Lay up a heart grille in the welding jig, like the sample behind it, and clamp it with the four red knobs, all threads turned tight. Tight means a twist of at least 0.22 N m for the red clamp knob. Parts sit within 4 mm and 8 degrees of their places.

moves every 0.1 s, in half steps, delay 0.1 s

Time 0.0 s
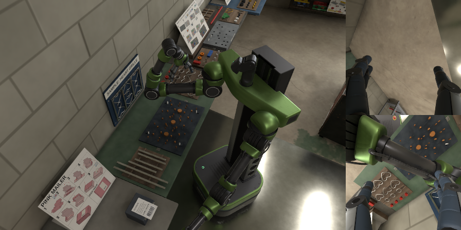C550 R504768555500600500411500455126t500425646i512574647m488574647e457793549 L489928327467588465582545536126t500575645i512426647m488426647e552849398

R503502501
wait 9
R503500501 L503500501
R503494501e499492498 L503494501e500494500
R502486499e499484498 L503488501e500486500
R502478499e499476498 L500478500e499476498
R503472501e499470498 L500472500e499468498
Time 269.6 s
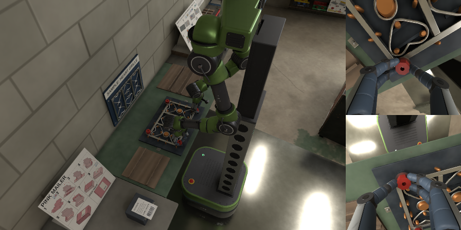C550 R529842548495600495437493423018t500481644i512516646m488516646e595753568 L498842482493600498594507533017t500518644i512483646m488483646e557750444

R503502497499626498500 L499500498497638499500
R501502497499624498500 L499500498497638499500t500478490i500517493m500515494
R501502497499624498500t500519492i500482493m500485494 L498502496498638501500
R501502497500624500500t500522490i500480492m500483493 L497502499500638500500t500475489i500520492m500517493
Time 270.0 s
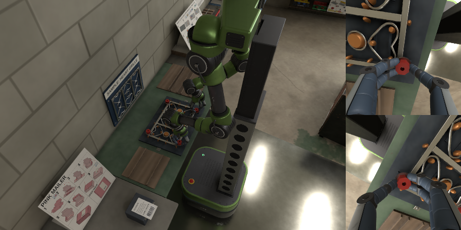C550 R529842548493600499401493487018t500481644i512517646m488517646e593754563 L498842481494600503588507453018t500518644i512483646m488483646e550752441

R501502497500626500500t500521491i500481492 L497500499500636500500t500473487i500522491m500519492
R501502497499626498500t500518493i500483493m500486495 L497500499498636501500t500475489i500520492m500518493
R501502497499626498500 L497502499498638501500t500474488i500521491m500518492
R501502497499624498500t500521491i500481492m500484494 L498502501498638501500t500477489i500519492m500516493
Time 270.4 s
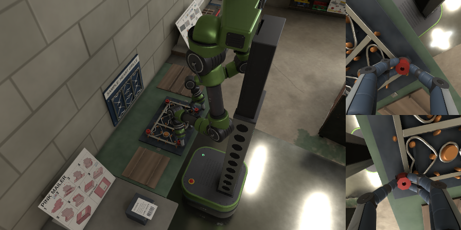C550 R529842547495600504419493559018t500481644i512517646m488517646e597753560 L497842481498600507525507403018t500518644i512483646m488483646e546751436

R501502497500624500500t500523490i500479491m500482493 L498502501500638500500t500481492i500515494m500513495
R501502497498624501500t500526487i500476489m500480491 L498500501500636500500
R499502498498626501500 L498500501500638500500t500479491i500516493m500514494
R499502498498626501500t500525488 L499502503501638502500t500477490i500519493m500517493
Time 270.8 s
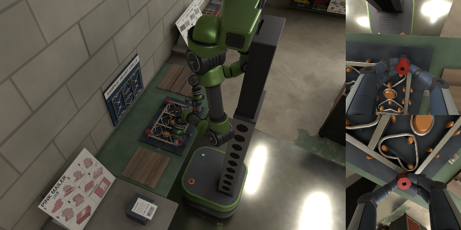C550 R528842547499600506482494598018t500482644i512517646m488517646e603751556 L497843481504600505445507417018t500518644i512483646m488483646e545749428

R500502500500626500500 L499502503501638502500i500518493m500516494
R500502500500622500500 L499500503501634502500i500519492m500517493
R500502500498610501500 L501500502501622502500t500474488i500521491m500519492
R502502499499598503500 L503502501501608502500t500473487i500522490m500520491
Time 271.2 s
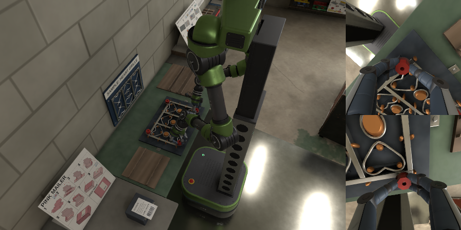C550 R528842547504600505554493584018t500482644i512517646m488517646e611748556 L497843481507600501402507484018t500518644i512483646m488483646e548745419

R502502499501588502500t500518493i500483493m500486495 L503502501501596502500t500482493i500515495m500513495
R502502499501576502500t500505499i500495499m500496499 L503502501502584499500t500495498i500504499m500504499
R502502499501566502500t500499500i500501500m500501500 L503500501502572499500t500501500i500499500m500499500
R500502500501546502500t500498500i500502500m500502500 L500500500503550501500t500502500i500498500m500497500
